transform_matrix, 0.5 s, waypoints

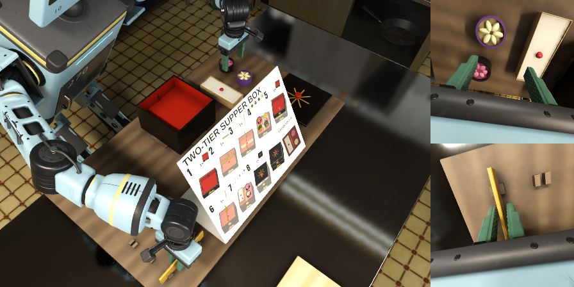R 677 -375 36, -3 -17 -98, -98 18 0, 16. L 492 299 117, -1 1 -100, -18 -98 -1, 76. Base. Camera 916 -600 1000, -28 51 -81, 88 48 0
right matrix: -0.177 -0.984 -0.028 0.677 -0.968 0.179 -0.173 -0.375 0.175 -0.004 -0.985 0.036; gripper: 0.016
left matrix: 0.984 -0.180 -0.006 0.492 -0.180 -0.984 0.007 0.299 -0.007 -0.005 -1.000 0.117; gripper: 0.076
base: 0.000 0.000 0.000

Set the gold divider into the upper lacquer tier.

right matrix: -0.177 -0.984 -0.027 0.677 -0.969 0.179 -0.173 -0.375 0.175 -0.004 -0.985 0.038; gripper: 0.000
left matrix: 0.984 -0.180 -0.006 0.492 -0.180 -0.984 0.007 0.299 -0.007 -0.005 -1.000 0.118
